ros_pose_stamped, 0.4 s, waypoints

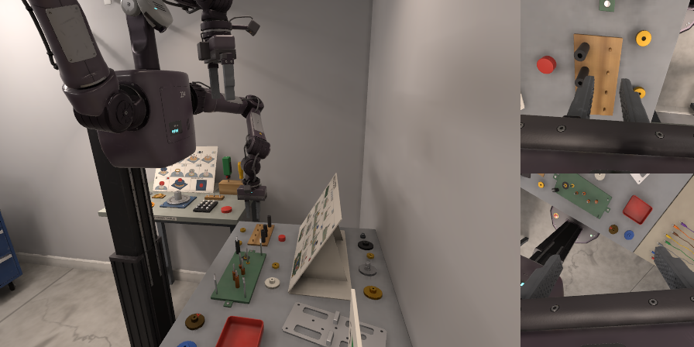R 333 -136 606, 0 0 -100, 59 -81 -1, 110. L 292 211 119, 0 0 -100, -100 0 0, 30. Base. Camera 579 -796 622, -23 93 -30, 97 22 -5
right_pose: {position: {x: 0.3332, y: -0.1356, z: 0.6059}, orientation: {x: -0.950, y: -0.311, z: 0.001, w: 0.003}}
right_gripper: {position: 0.1100}
left_pose: {position: {x: 0.2923, y: 0.2110, z: 0.1194}, orientation: {x: 0.707, y: -0.707, z: 0.000, w: 0.002}}
left_gripper: {position: 0.0300}
base: {forward: 0.0000, left: 0.0000, turn_left: 0.000}

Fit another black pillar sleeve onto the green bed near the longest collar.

right_pose: {position: {x: 0.3333, y: -0.1357, z: 0.6059}, orientation: {x: -0.950, y: -0.311, z: 0.001, w: 0.003}}
left_pose: {position: {x: 0.3325, y: 0.3258, z: 0.0943}, orientation: {x: 0.707, y: -0.707, z: 0.000, w: 0.000}}
